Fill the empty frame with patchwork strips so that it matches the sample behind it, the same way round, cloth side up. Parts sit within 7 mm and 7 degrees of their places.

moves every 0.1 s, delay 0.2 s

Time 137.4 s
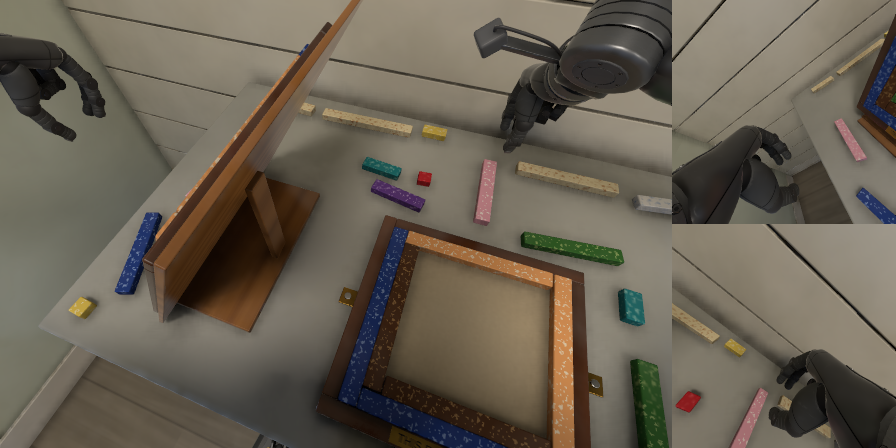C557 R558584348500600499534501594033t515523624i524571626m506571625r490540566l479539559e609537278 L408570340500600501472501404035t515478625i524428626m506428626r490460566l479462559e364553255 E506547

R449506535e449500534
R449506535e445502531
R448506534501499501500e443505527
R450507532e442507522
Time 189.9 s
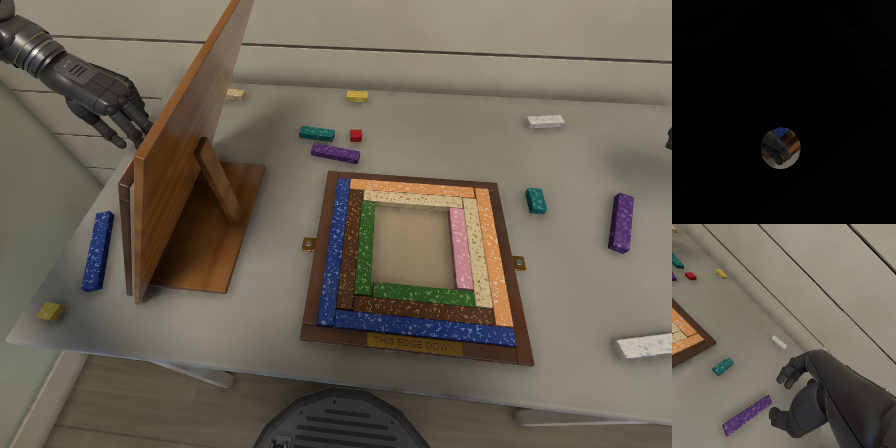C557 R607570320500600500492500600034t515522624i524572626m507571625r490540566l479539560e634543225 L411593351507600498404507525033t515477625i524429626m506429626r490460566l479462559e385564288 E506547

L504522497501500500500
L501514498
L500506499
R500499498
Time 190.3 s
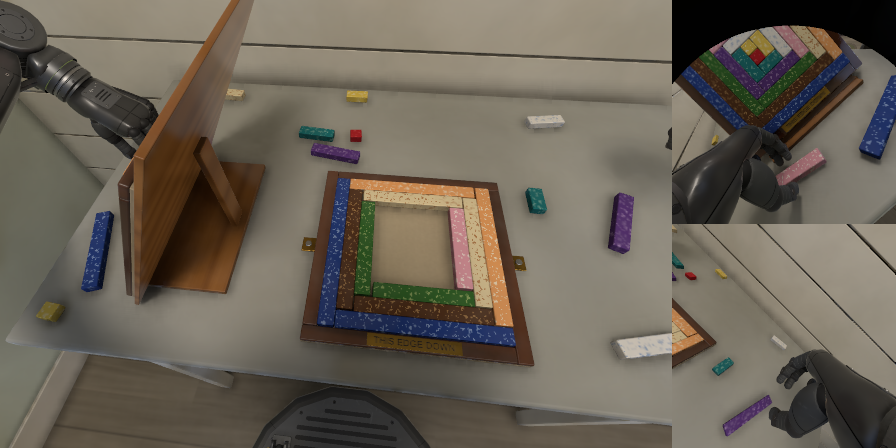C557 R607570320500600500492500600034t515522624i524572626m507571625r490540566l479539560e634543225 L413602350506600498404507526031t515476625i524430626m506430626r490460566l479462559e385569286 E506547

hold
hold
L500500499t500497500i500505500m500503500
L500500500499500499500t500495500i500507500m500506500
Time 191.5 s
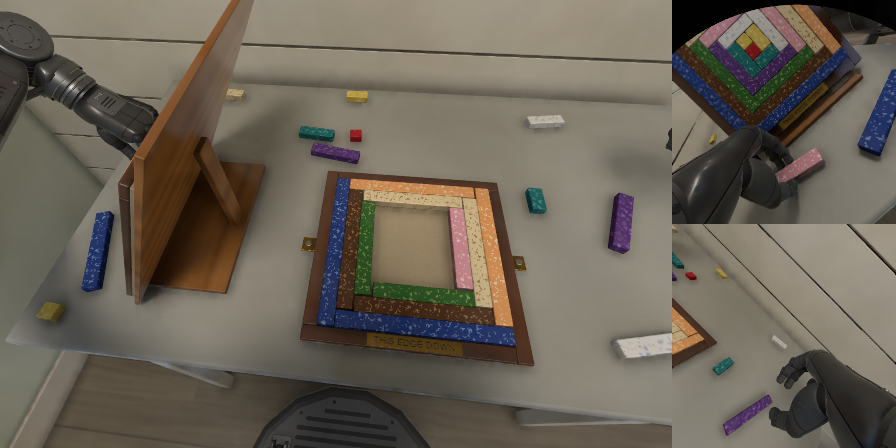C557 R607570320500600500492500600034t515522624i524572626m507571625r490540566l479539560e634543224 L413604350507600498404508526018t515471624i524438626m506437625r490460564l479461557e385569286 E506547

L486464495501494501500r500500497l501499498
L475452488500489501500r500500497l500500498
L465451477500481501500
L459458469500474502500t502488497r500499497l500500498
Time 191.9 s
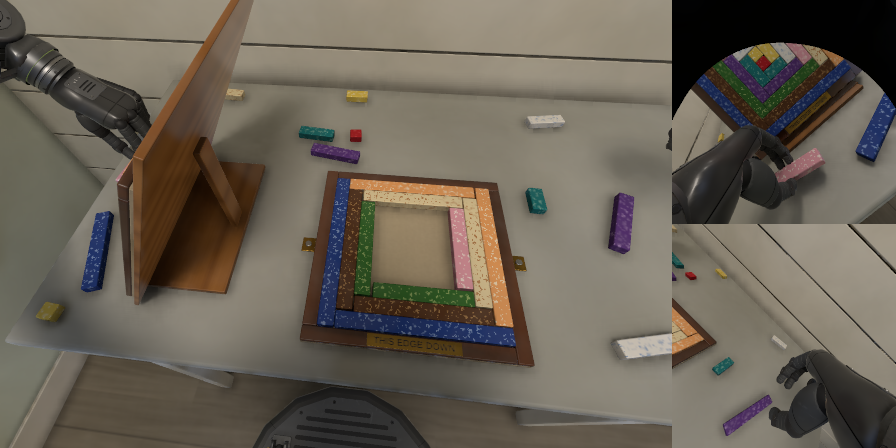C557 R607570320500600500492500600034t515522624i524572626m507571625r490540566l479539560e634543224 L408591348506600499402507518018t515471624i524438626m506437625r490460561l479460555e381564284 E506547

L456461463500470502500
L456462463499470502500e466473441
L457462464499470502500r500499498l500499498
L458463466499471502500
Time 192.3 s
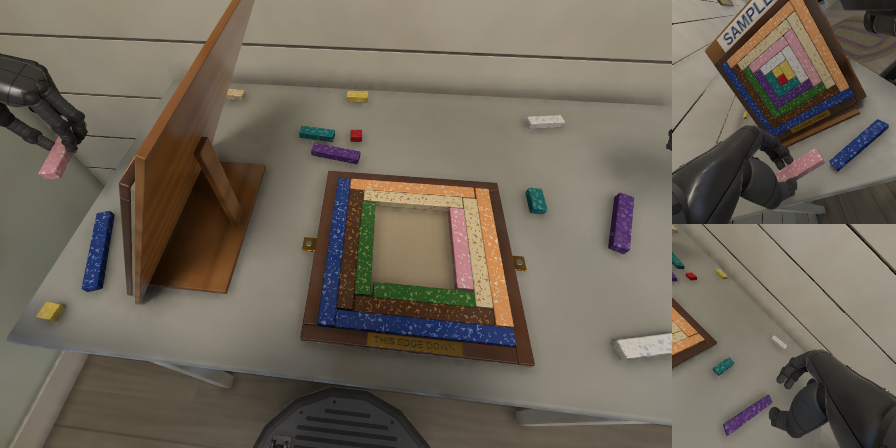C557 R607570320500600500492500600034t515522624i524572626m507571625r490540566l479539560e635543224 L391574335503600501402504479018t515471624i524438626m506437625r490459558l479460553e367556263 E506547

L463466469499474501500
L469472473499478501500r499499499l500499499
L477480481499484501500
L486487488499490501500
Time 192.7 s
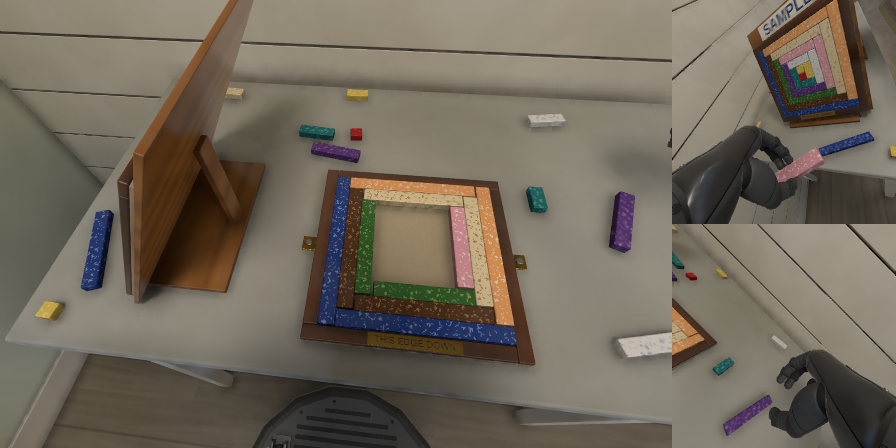C557 R607570320500600500492500600034t515522624i524572626m507571625r490540566l479539560e635543225 L375561322501600500417501444018t515471624i524438626m506437625r490458556l478459551e361544243 E506547

L493493495
L498497498500499500500
hold
hold
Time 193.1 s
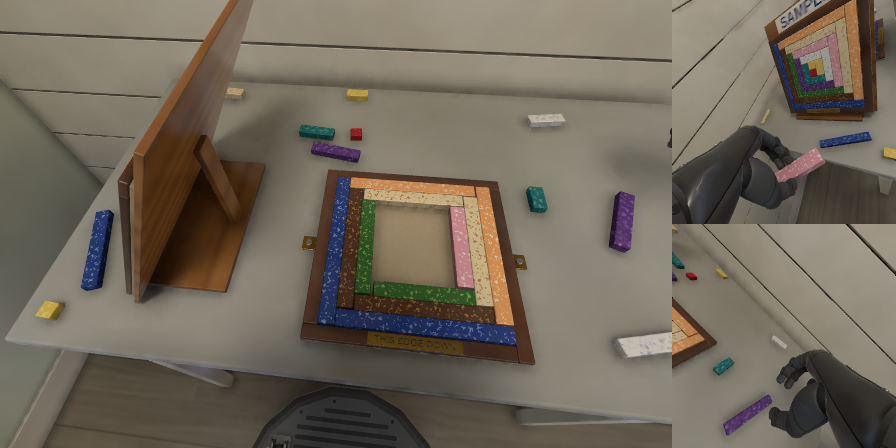C557 R607570320500600500492500600034t515522624i524572626m507571625r490540566l479539560e635543225 L371557319501600500422500437018t515471624i524438626m506437625r490458556l478458551e360542239 E506547

hold
hold
L501499500
hold
L501499500
L501499500
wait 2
B499498501
B498491504
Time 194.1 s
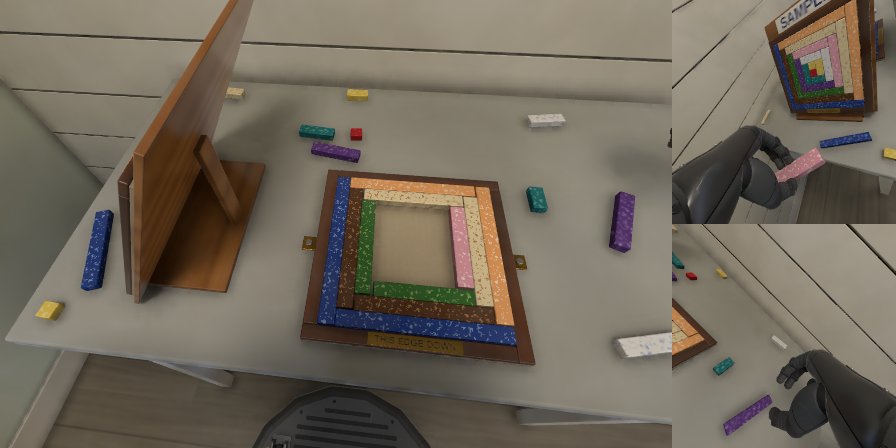C557 R607570320500600500492500600034t515522624i524572626m507571625r490540566l479539560e635543225 L371557319501600500422500437018t515471624i524438626m506437625r490458556l478458551e360542239 E506547

B495480508
B492469512
B489459516
R503500498 B487450520
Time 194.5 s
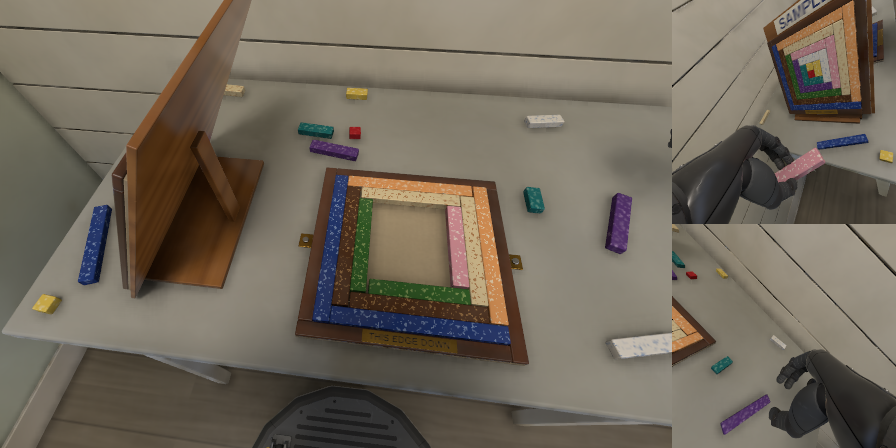C557 R608570319500600500492501600034t515522624i524572626m507571625r490540566l479539560e636543224 L372558319501600499422500437018t515471624i524438626m506437625r490458556l478458551e362542238 E506547

B486443523
B485438525
B484434526
B483431527
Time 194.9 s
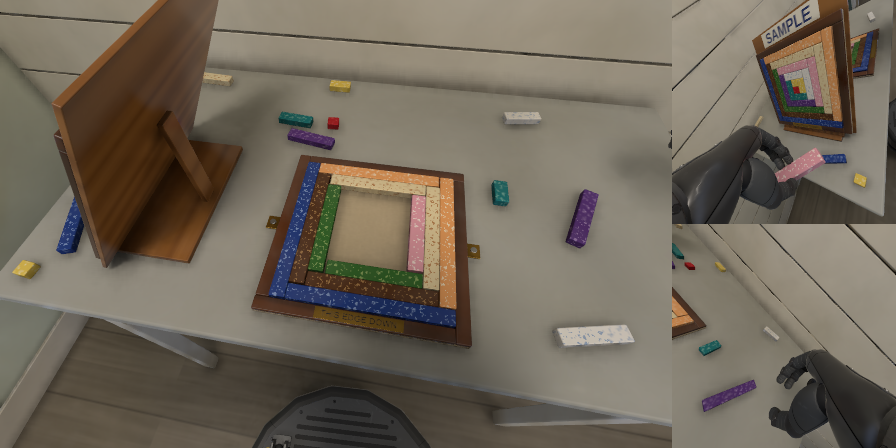C557 R607570320500600500492500600034t515522624i524572626m507571625r490540566l479539560e635543225 L371557319501600500422500437018t515471624i524438626m506437625r490458556l478458551e361542239 E506547

B483431527
B484433527
B484435526
B486441524
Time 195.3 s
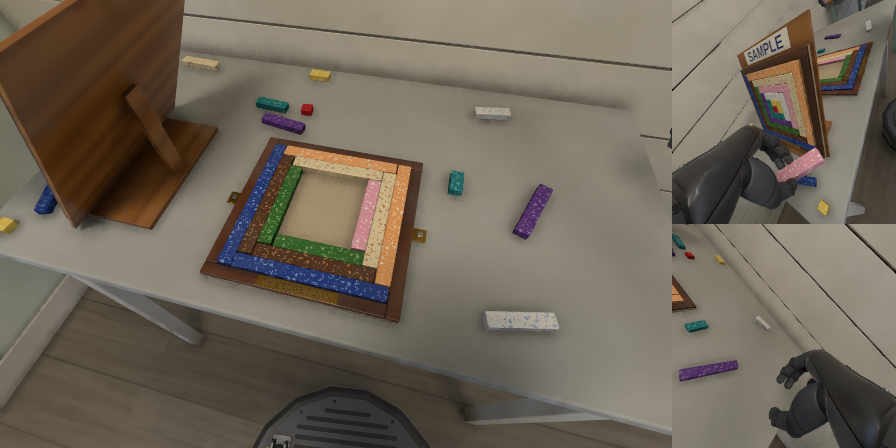C557 R607570320500600500492500600034t515522624i524572626m507571625r490540566l479539560e634543225 L371557319501600500422500437018t515471624i524438626m506437625r490458556l478458551e360542239 E506547

B487448521
B489457517
B491466513
B494476510
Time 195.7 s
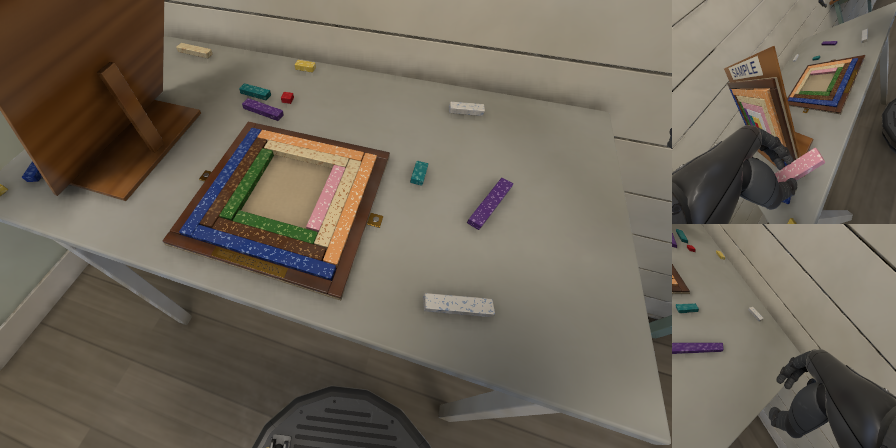C557 R607570320499600500492500600034t515522624i524572626m507571625r490540566l479539560e634543225 L371557319500600500422500437018t515471624i524438626m506437625r490458556l478458551e359542239 E506547

B497487506
hold
hold
hold
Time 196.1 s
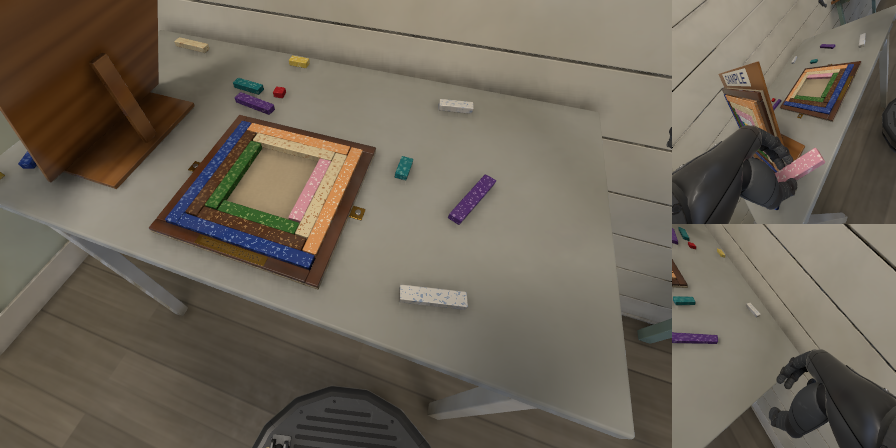C557 R606570320500600500492500600034t515522624i524572626m507571625r490540566l479539560e634543225 L370557319500600500422500437018t515471624i524438626m506437625r490458556l478458551e360542239 E506547

hold
hold
L511503495500498500500
L521509490500495500500t503487497r500499500
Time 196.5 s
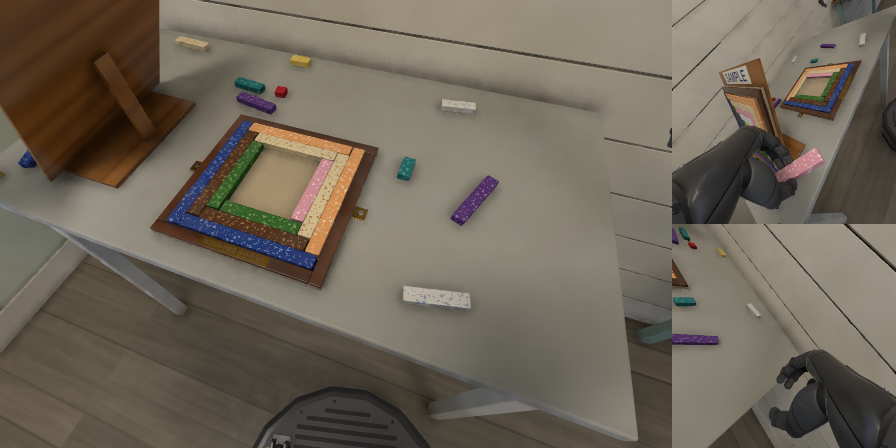C557 R607570320500600500492500600034t515522624i524572626m507571625r490540566l479539560e635543225 L371557319501600500422500437018t515471624i524438626m506437625r490458556l478458551e360542239 E506547

L535517483500492500500
L547521480501489500500
L556525482502488499500
L560524488502488498500
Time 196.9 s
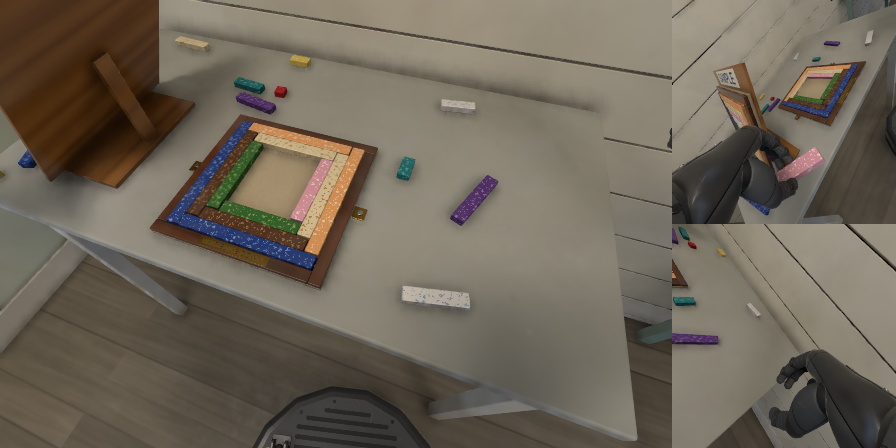C557 R607570320500600500492500600034t515522624i524572626m507571625r490540566l479539560e635543225 L384564314500600500429500430018t516470624i524438626m506437625r490457556l478458550e361534225 E506547

L561523498503489497500
L560522506504490497500
L560520515505491496500
L559518521506491496500
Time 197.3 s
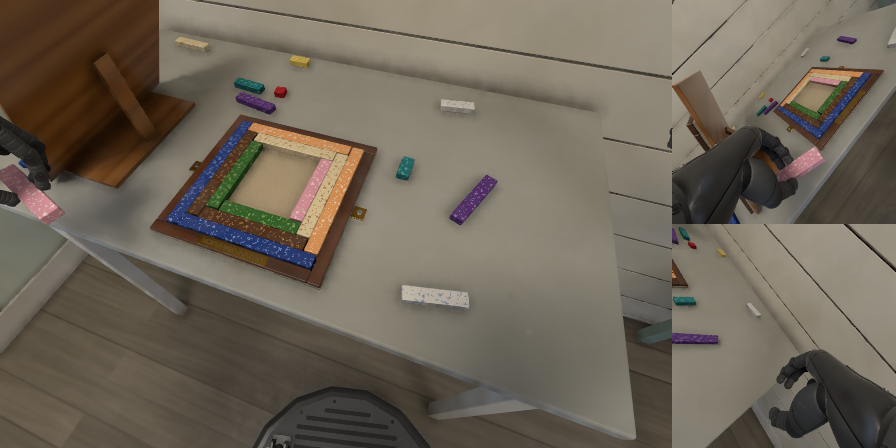C557 R607570320500600500492500600034t515522624i524572626m507571625r490540566l479539560e634543225 L408573312502600504441504419018t516470625i524438626m506437625r490457556l478458550e362530220 E506547

L557516528506493496500
L555514533507494495500t501488496m499504499
L553512536508494495500
L553512536508493496500e519564570
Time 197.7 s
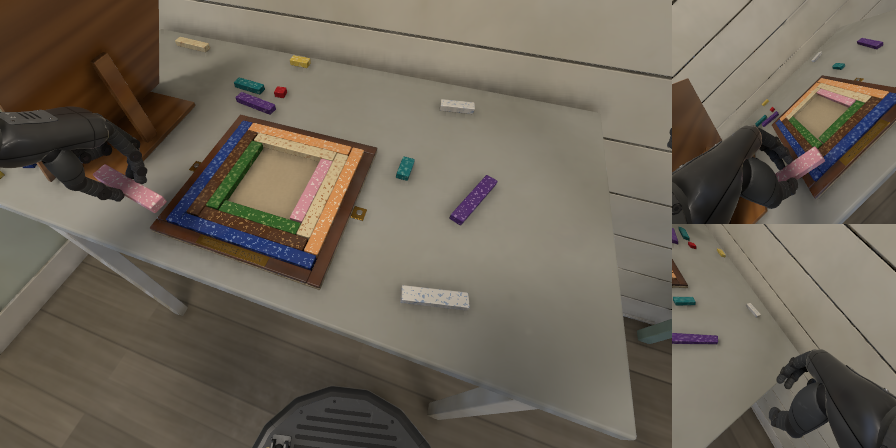C557 R607570320500600500492500600034t515522624i524572626m507571625r490540566l479539560e634543225 L431581323507599511450513414018t516470624i524438626m506437625r490457556l478458550e360543241 E506547

L552511536508493497500
L553511536508494497500
L552512535507494497500
L551513534507494497500
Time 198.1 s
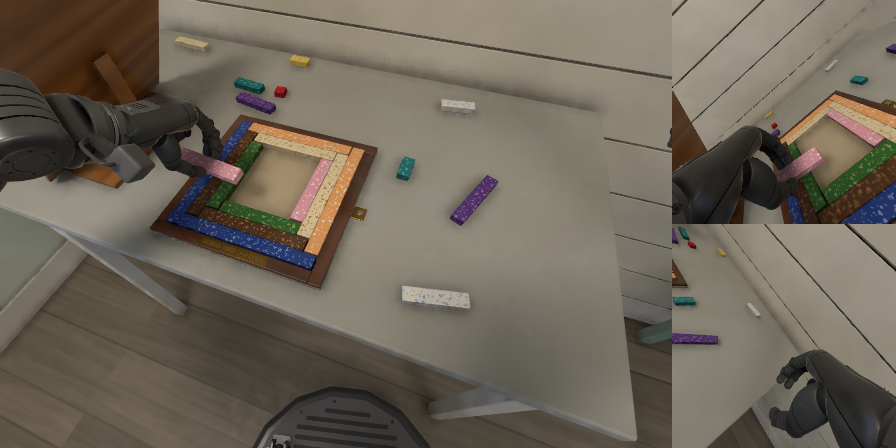C557 R607570320500600500492500600034t515522624i524572626m507571625r490540566l479539560e634543225 L452586337511597522459524412018t516470624i524438626m506437625r490457556l478458550e371567268 E506547

L545514530507495498500
L535515524506496499500
L522515515504497499500
L511513508
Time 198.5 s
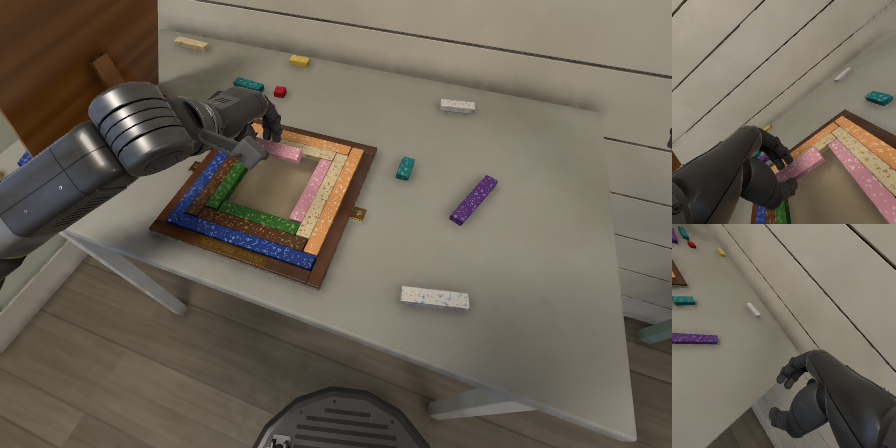C557 R607570320500600500492500600034t515522624i524572626m507571625r490540566l479539560e634543224 L471592350512594530466533412018t516470624i524438626m506437625r490457556l478458550e388580283 E506547

L503508503t500488497
hold
L500500499501500500500
L500499499
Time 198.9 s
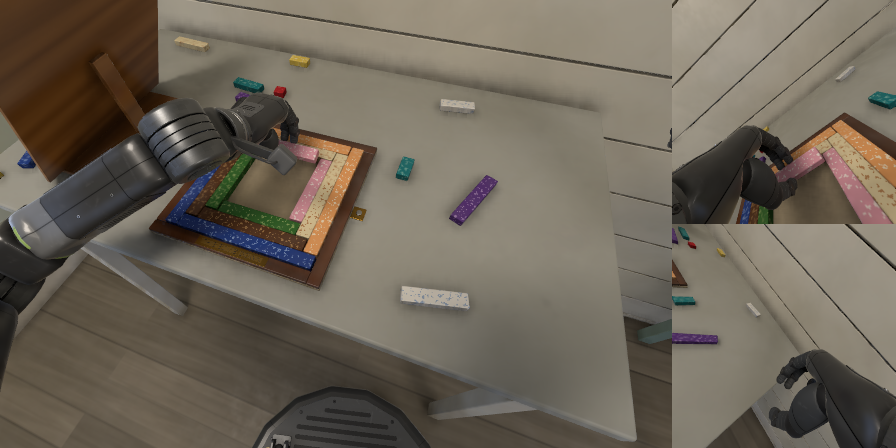C557 R607570319500600500492500600034t515522624i524572626m507571625r490540566l479539560e634543224 L474596352512594532467534412018t515471624i524438626m506437625r490457556l478458550e391584284 E506547

hold
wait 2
L498499499
L497498499
hold
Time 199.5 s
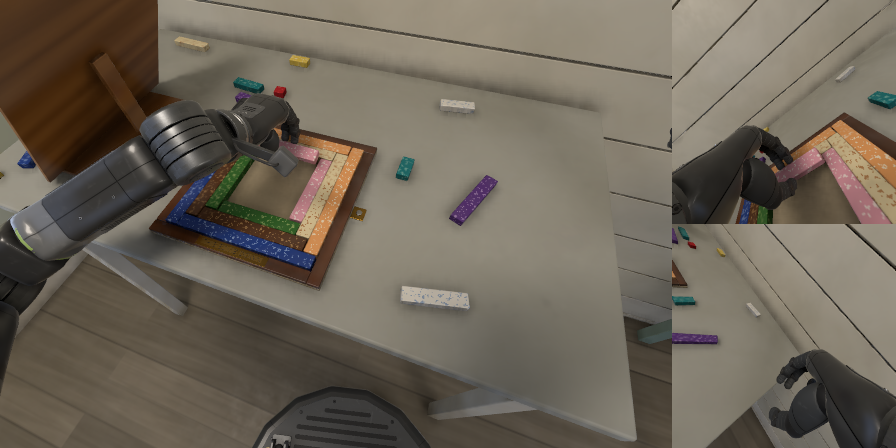C557 R607570320500600500492500600034t515522624i524572626m507571625r490540566l479539560e634543224 L474596352512594533467535412018t515470624i524438626m506437625r490457556l478458550e391584284 E506547

hold
hold
L498503500500498499500
L498507501500497499500
L498511500
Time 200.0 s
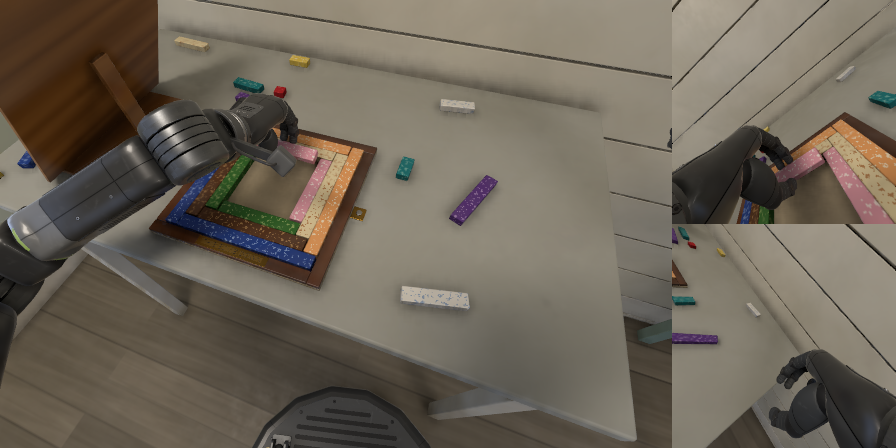C557 R607570320500600500492500600034t515522624i524572626m507571625r490540566l479539560e634543224 L473596352512594533468535412018t515470624i524438626m506437625r490457556l478458550e391584284 E506547

L499511499e498502497
L499509499
L499506500
hold
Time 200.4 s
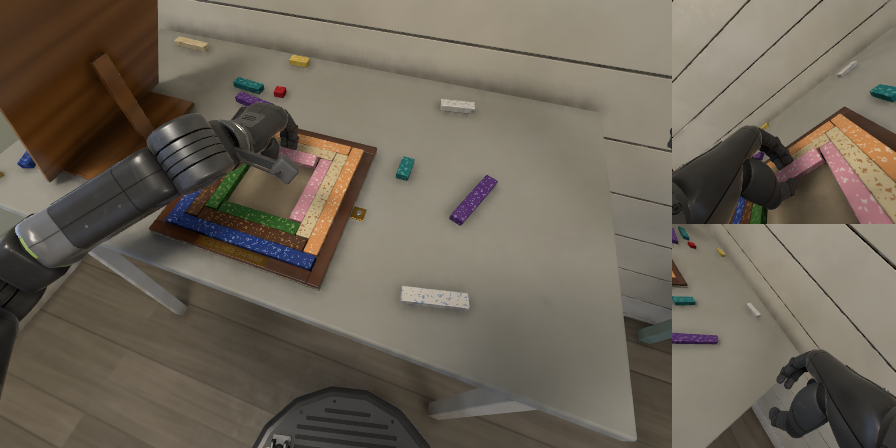C557 R607570319500600500492500600034t515522624i524572626m507571625r490540566l479539560e634543224 L473600353512594533470535411018t515470624i524438626m506437625r490457556l478458550e391585283 E506547

L499500499
hold
hold
R489502501500496500500 Lt501491498i499506499m500503499
R476507504500491500500 L499498499t500497500i500502500m500501500
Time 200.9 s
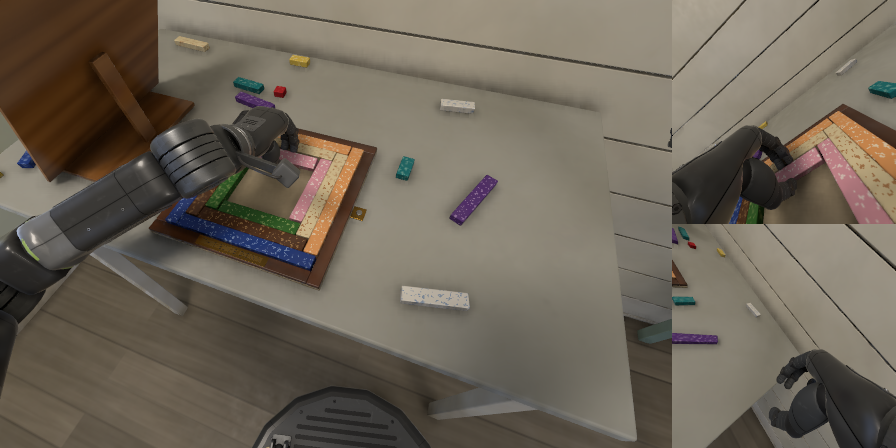C557 R607570319500600500492500600034t515522624i524572626m507571625r490540566l479539560e634543224 L473601353512594533470535411018t515471624i524438626m506437625r490457556l478458550e390586282 E506547

R460514508500484500500 L499497500t500501500i500499500m500499500
R448520510500479500500 L499497501t500501500
R440522511501477500500 L501498503t500501500i500498500m500498500
R439522511501477500500 L502498505t500502500i500497500m500497500
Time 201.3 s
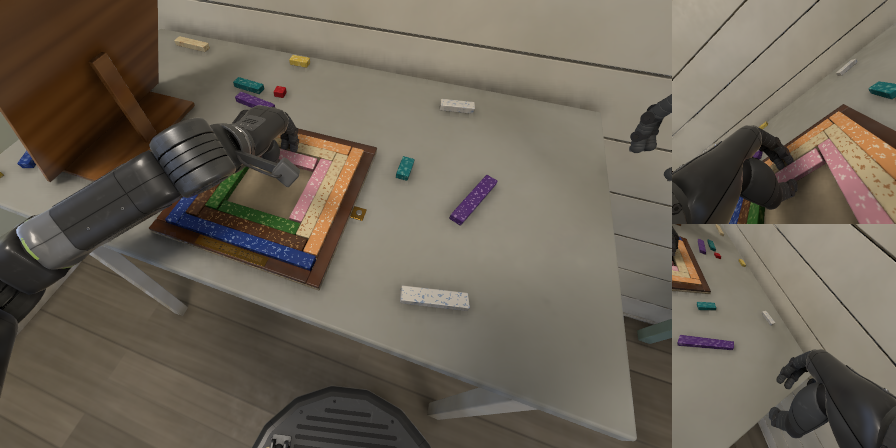C557 R593576323500600499473501596034t515522624i524571626m507571625r490540566l479539560e633543231 L473601353512594533470535411021t515473625i524437626m506436626r490457556l478458550e391585283 E506547

R440522510500476500500e491498537 L502498506t500505500i500493500m500494500r500501501l500501501
R441522510500476500500e487498541 L502499506i500493500m500494500r500501502l501503503
R448518510501480500500e486500538 Lt500504500r500502506l500501504
R456516508501483501500 Lr500501504l501502504
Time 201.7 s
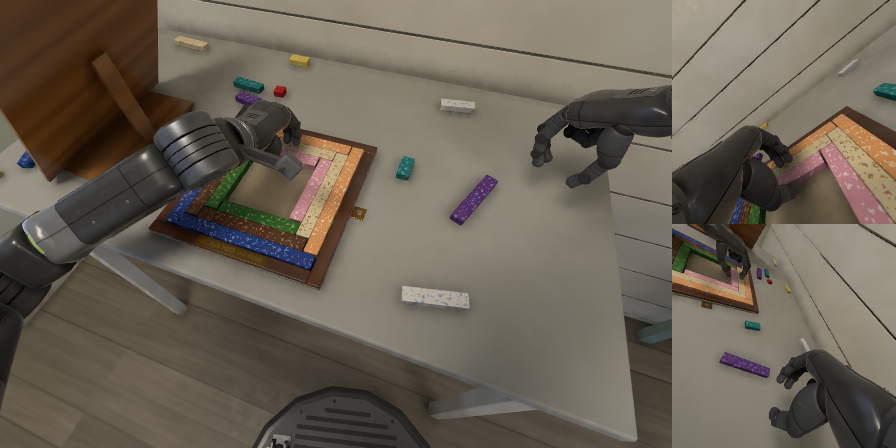C557 R568585327501600499442501582034t515522624i524571626m507571625r490540566l479539560e630542246 L474600355512594533470535411031t514477625i524431626m506431626r490458557l478459552e392586284 E506547

R470512505500488501500 L498499498i500499499r500503504l500501505
R481506503500492501500 L498495497t501500499i500500499r500502503
R491502501 L499488496t501500500m501500500r500501503l500500503
L498479496t500499500l501500502
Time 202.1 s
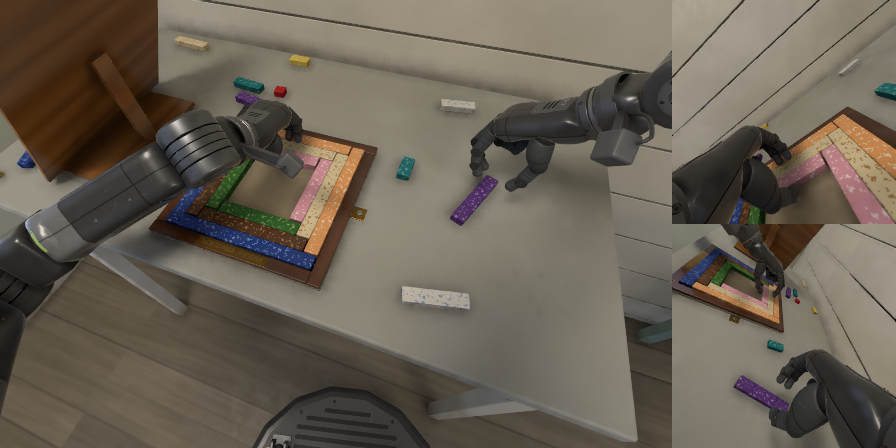C557 R555591330500600499428500569034t515522624i524571626m507571625r490540566l479539560e625544257 L474600355512594533470535411035t515479624i524429625m506429626r490461562l478461557e392585284 E506547

R499499499 L491470492498499501500r500499502
L481466486495497501500t500499500
L468467477492495502500
L458473470490493503500r500500501
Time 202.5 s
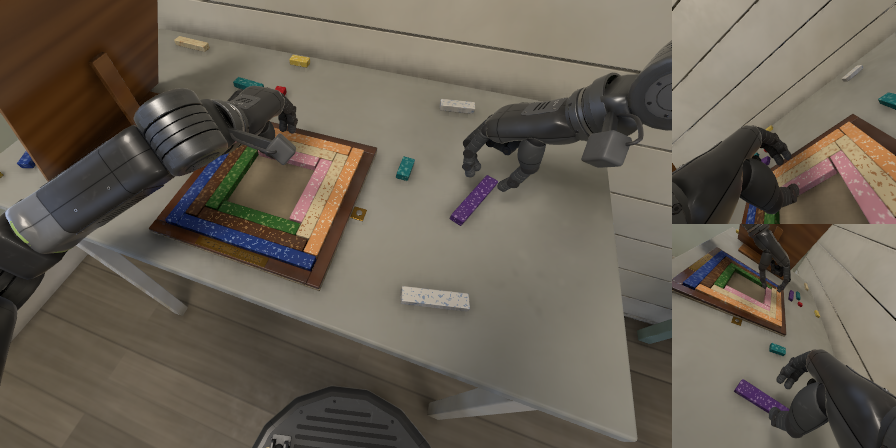C557 R554591330499600500427500569034t515522624i524571626m507571625r490540566l479539560e625544257 L470590352511595531471532410034t515478624i524429625m507429626r490460565l479461559e390580285 E506547

L453475466489493504500
L451476465488493503500e470469478
L452477465488493503500e471469474
L454477467488492503500
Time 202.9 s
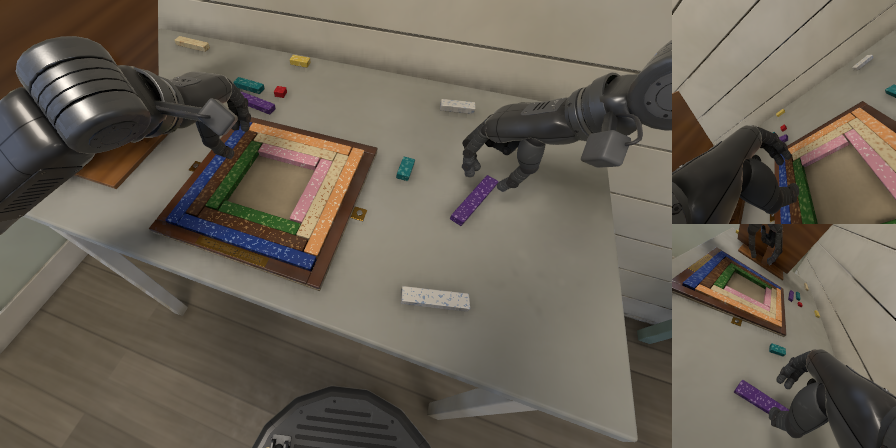C557 R554591330499600500427500569034t515522624i524571626m507571625r490540566l479539560e625544257 L452579339504598517479518404034t515478624i524429625m507429626r490460566l479461559e379569278 E506547

L459479470490493502500
L465483475491495501500
L476488482493497501500
L485492489495497501500
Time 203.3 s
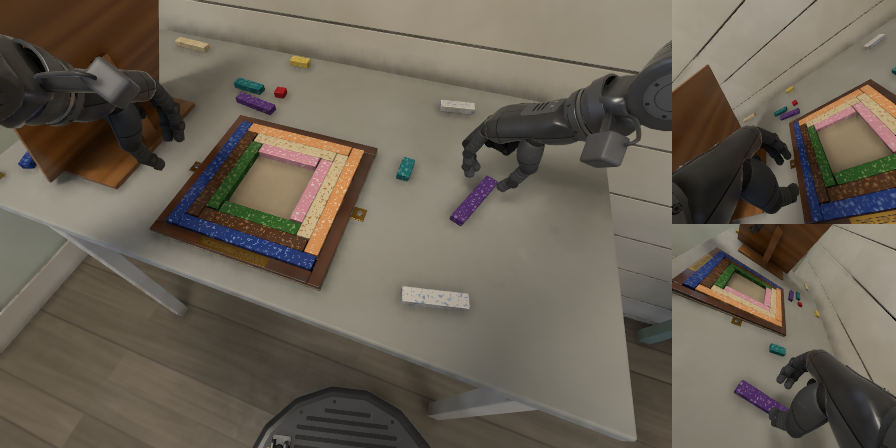C557 R554591330499600500427500569034t515522624i524571626m507571625r490540566l479539560e625544258 L435572327501600504488504401034t515478624i524429625m507429626r490460566l479461559e369559267 E506547

L493496494
hold
L500498499
hold
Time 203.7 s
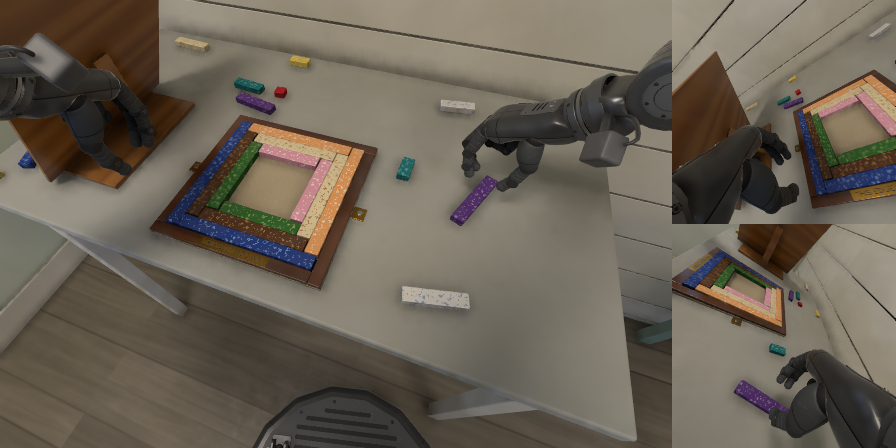C557 R554591331499600500427500569034t515522624i524571626m507571625r490540566l479539560e625544258 L431570324500600499490499400034t515478624i524429625m507429626r490460566l479461559e368557264 E506547

hold
hold
hold
L501500499
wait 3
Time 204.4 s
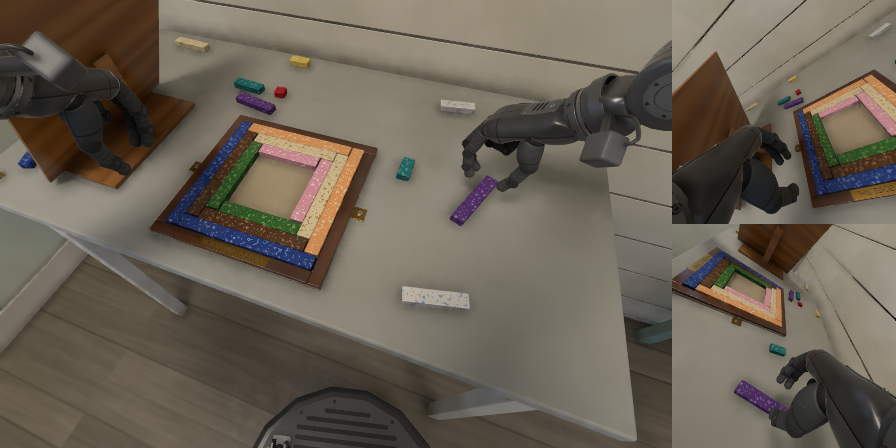C557 R554591330499600500427500569034t515522624i524571626m507571625r490540566l479539560e625544258 L431570324500600499490499400034t515478624i524429625m507429626r490460566l479461559e368557265 E506547

R500506499t500499500i500501500m500501500
R500514499
R500522499500500499500
R500525499
R500520499
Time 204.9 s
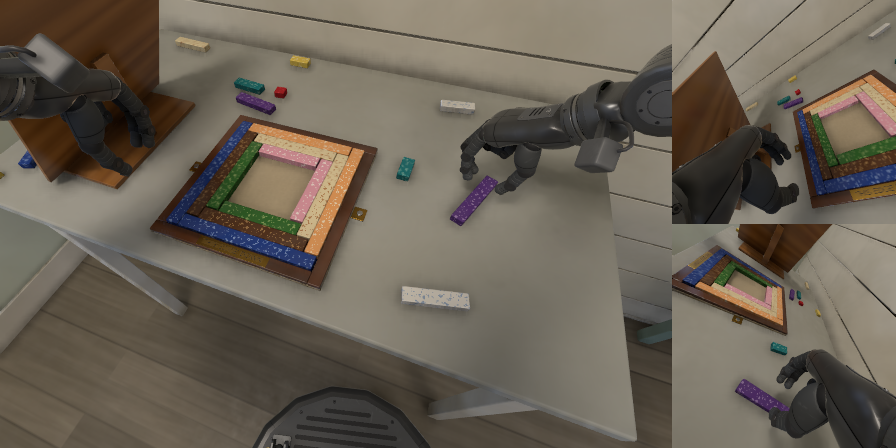C557 R554595331500600500427500569035t515522624i524572626m507572625r490540566l479539560e625546258 L431570324500600499490499400034t515478624i524429625m507429626r490460566l479461559e368557265 E506547

R500513499
R500505499
hold
hold
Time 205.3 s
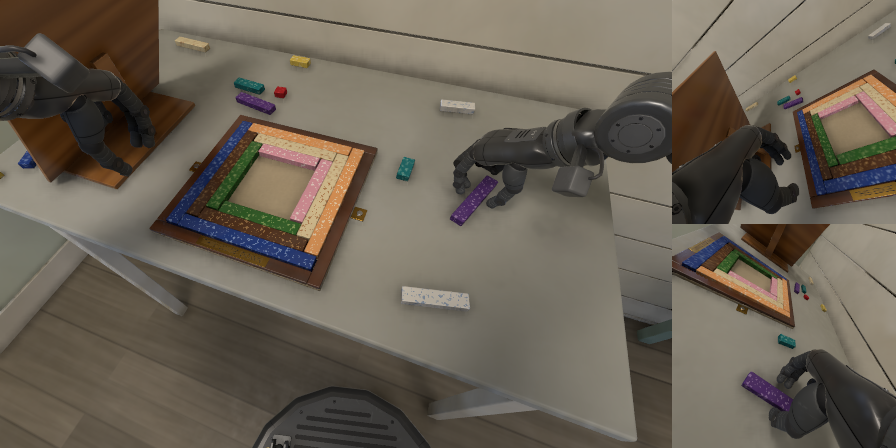C557 R554603330500600500427500569036t515522624i524572626m507572626r490540566l479539560e625548258 L431570324500600499490499400034t515478624i524429625m507429626r490460566l479461559e368557265 E506547

hold
R500500499501499500500t500505500i500493500m500494500
R499501499t500511500i500488500m500488500
Rt500503499i499497499m500498499l500500499
Rt501508498i499496498m500496498r500500498l500501498
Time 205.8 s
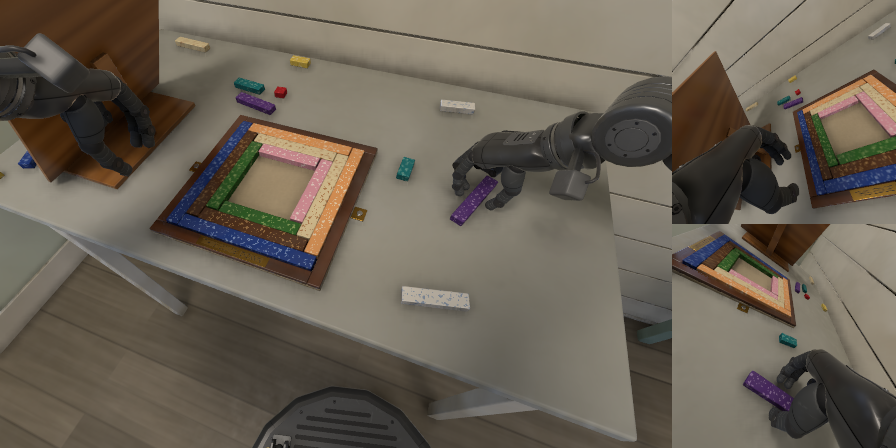C557 R554603330500600500427500568031t515524624i524569626m507569626r490540566l479539560e625549258 L431570324500600499490499400034t515478624i524429625m507429626r490460566l479461559e368557265 E506547

Rt500500499i500497500m500498500r500500499l500501500
Rt500504500i500494500m500495500l500500499
Rt500508499i499493499m499494499r500500497l500500498
R500497499t501512497i499494498
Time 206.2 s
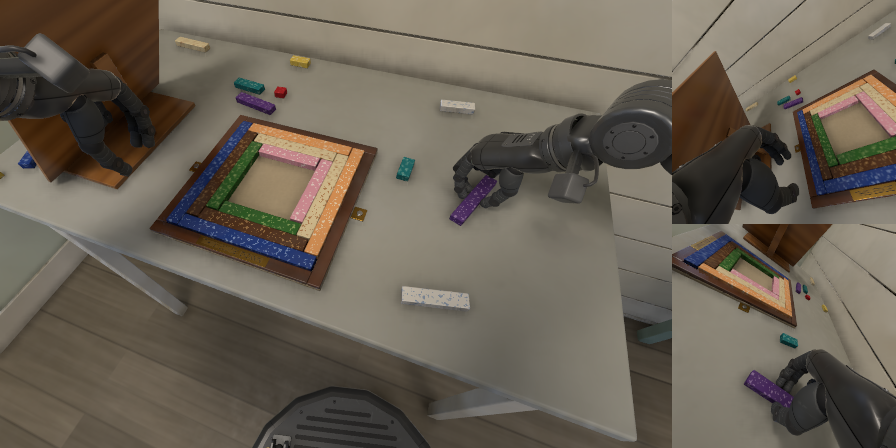C557 R554603330500600501427500568020t515529623i524564625m507564625r490540565l479539559e625549258 L431570324500600499490499400034t515478624i524429625m507429626r490460566l479461559e368557265 E506547

R500489499l501501497
R498478500m500495498r500500497e499490502
R485470501501498501500i499494498l501501498e495487509
R469468502502496503500r500500497l500500498e490488517
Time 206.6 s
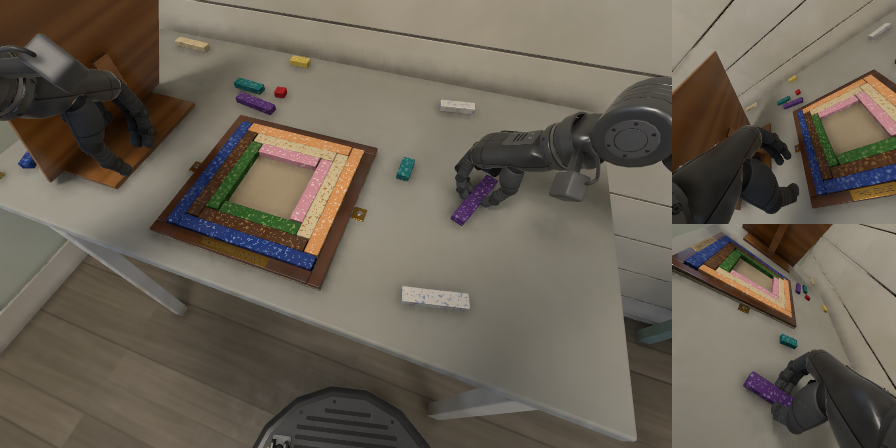C557 R553601330500600501427500568018t515530624i524562625m506563625r490540562l479540556e625547258 L431570324500600499490499400034t515478624i524429625m507429626r490460566l479461559e368557265 E506547

R453479504503494504500e483494526
R443490506504493505500r500501497l500500498e478498532
R439499506504493505500 L500499499
R439500506504493505500
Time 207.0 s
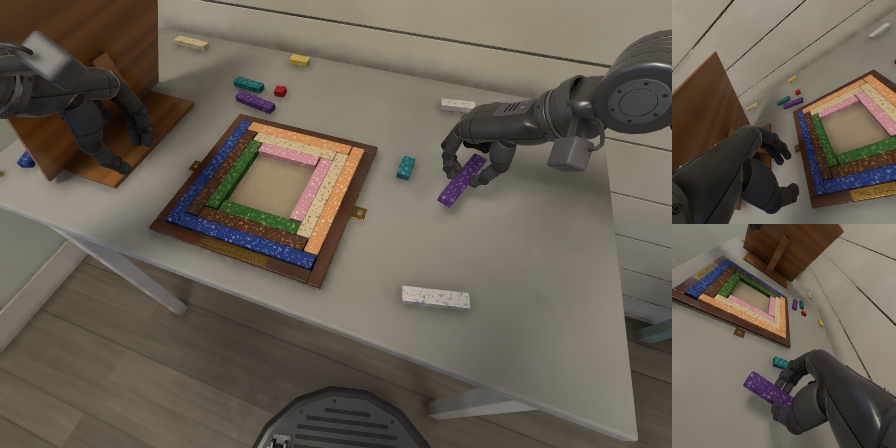C557 R539591332496600504423495563018t515529624i523562625m506563625r490540559l479540554e619544268 L432570324500600500490499400034t515478624i524429625m507429626r490460566l479461559e368557265 E506547

R439499506504492506500r499501498l500501498
R439499505504492506500e466505532
R439499505504492506500e464504530
R440498506505493506500r500502499e461505528
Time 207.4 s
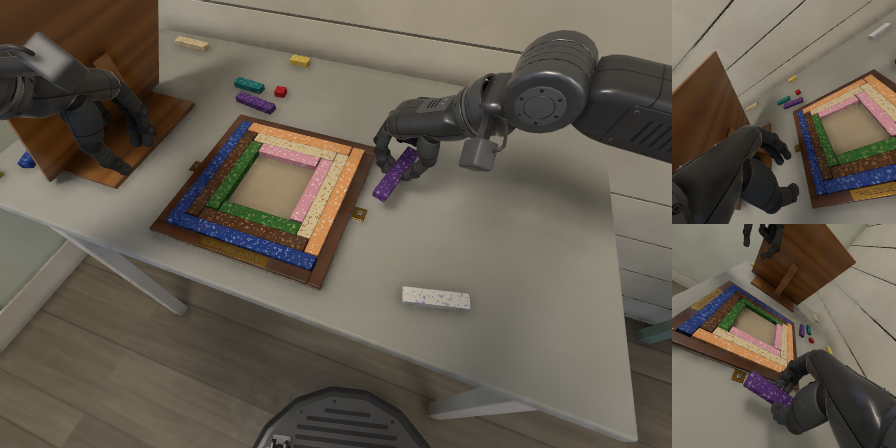C557 R513591335488599508417486554018t515529624i523562625m506563625r490542557l478541552e606546282 L432570323500600499490499400034t515478624i524429625m507429626r490460566l479461559e368557265 E506547

R440499506504493507500e459509526
R440500506504493507500e457510523
R441500506503493506500e455511521
R443499506503493506500e455511517
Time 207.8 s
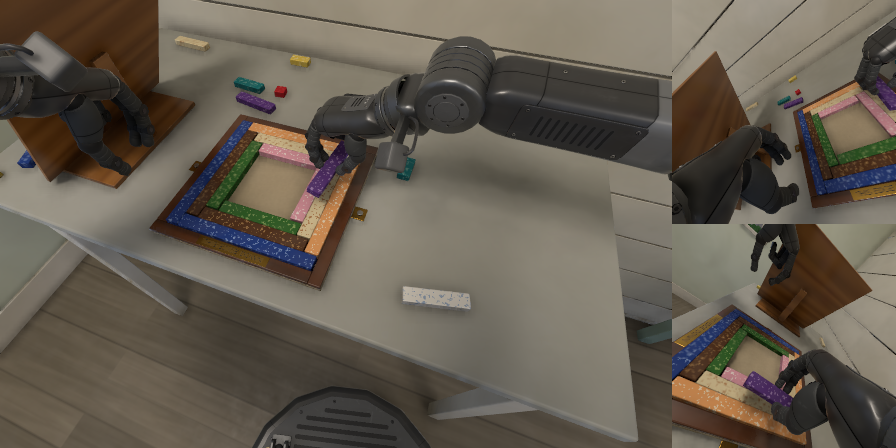C557 R488591338479597511413476544018t515529624i523562625m506563625r490543556l478541551e589548293 L432570323500600499490499400034t515478624i524429625m507429626r490460566l479461559e368557265 E506547

R450504505503493506500e459514513
R460505504503495505500
R475509502502497503500
R488509502
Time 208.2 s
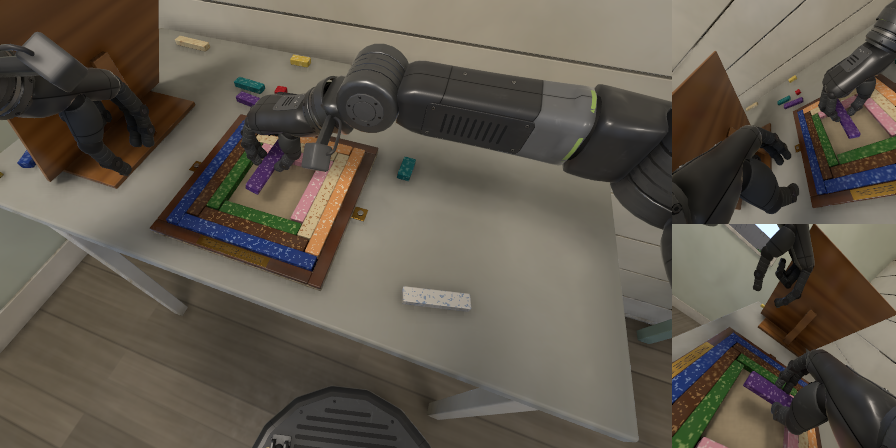C557 R465592340470595511412468534018t515529624i523562625m506563625r490543556l478541551e572553298 L432570323500600499490499400034t515478624i524429625m507429626r490460566l479461559e368557265 E506547

R497507501
R500502499501500501500
R501499499
hold
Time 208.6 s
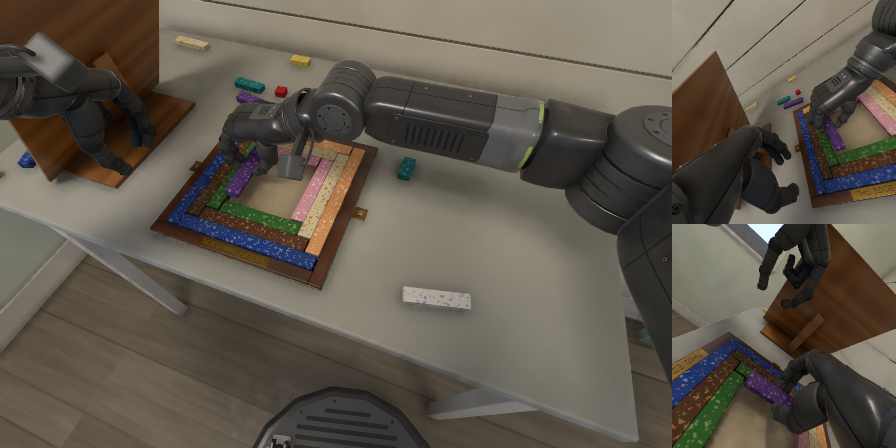C557 R459596341469594512412466532018t515529624i523562625m506563625r490543556l478541551e569556299 L432570323500600499490499400034t515478624i524429625m507429626r490460566l479461559e368557265 E506547

hold
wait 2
R502498499
hold
hold
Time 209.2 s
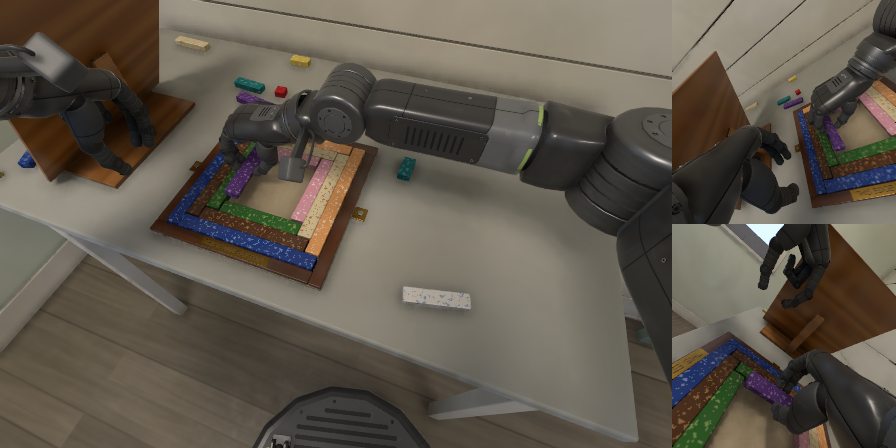C557 R460596341468594512412466532018t515529624i523562625m506563625r490543556l478541551e569556299 L432570323500600499490499400034t515478624i524429625m507429626r490460566l479461559e368557265 E506547

hold
R501502499499500500500
R501506500
R500510500
R500510499
